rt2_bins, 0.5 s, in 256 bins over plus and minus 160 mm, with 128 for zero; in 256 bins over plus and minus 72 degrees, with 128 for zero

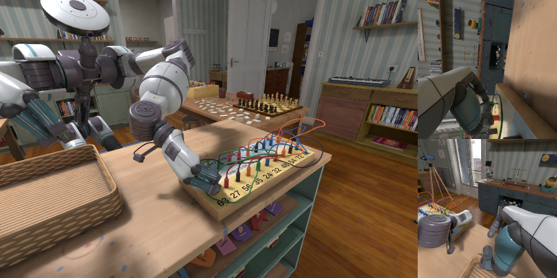R 763 -355 226, 3 48 -88, 100 -6 0, 12, tips 24 35 133, 26 81 136, 9 54 93. L 982 -135 69, 54 56 -63, -78 61 -12, 0, tips 24 -42 134, 27 -69 136, 9 -56 78. Camera 1193 -467 372, -53 74 -41, 82 58 -2

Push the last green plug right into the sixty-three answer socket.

0 128 128 128 128 128 128 229 128 128 128 128 128 128 128 128 128 125 126 121 126 125 128 255 128 128 128 128 128 128 128 128 128
